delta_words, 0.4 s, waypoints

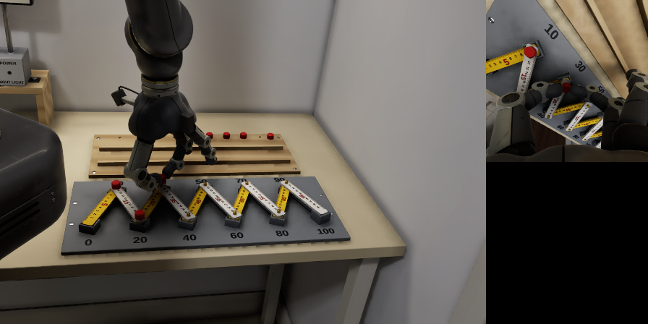R -100 486 746, 3 100 4, 54 -5 84, 11, tips 0 -20 158, 30 110 168, 0 15 160, -30 109 168. Camera 520, 5 50 86, 100 -10 0

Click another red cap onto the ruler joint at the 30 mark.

R down 7 near 1 tipaway 0 close 11t500506497i500490506m500491496r500490506
